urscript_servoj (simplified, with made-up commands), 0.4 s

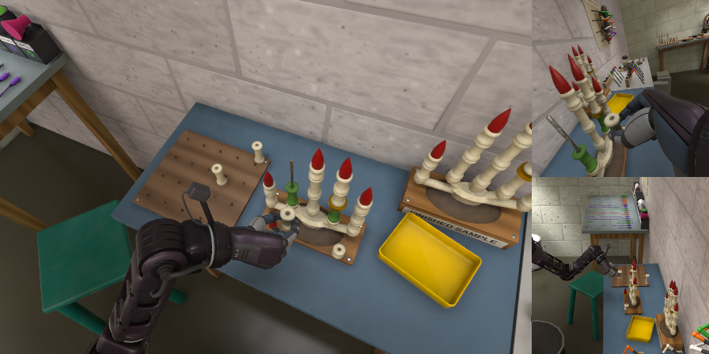R joints 39 -3 32 111 -59 -80 85, 477 -467 178, 66 -49 -57, -60 -80 0, 5, tips 13 26 104, 13 50 105, 5 38 53, -9 35 47, -18 35 43. Torso joints 571. Base. Camera 270 -460 672, 51 4 -86, -6 -100 -8
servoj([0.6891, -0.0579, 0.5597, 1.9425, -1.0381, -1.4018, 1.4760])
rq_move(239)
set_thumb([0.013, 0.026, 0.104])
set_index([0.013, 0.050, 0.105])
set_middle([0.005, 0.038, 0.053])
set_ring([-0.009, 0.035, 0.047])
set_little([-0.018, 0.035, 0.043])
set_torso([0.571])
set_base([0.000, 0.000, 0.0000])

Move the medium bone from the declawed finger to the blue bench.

servoj([0.3669, 0.0364, 0.6842, 1.9635, -0.5731, -1.2010, 1.4389])
rq_move(255)
set_thumb([0.014, 0.037, 0.101])
set_index([0.015, 0.039, 0.101])
set_middle([0.005, 0.038, 0.052])
set_ring([-0.009, 0.036, 0.047])
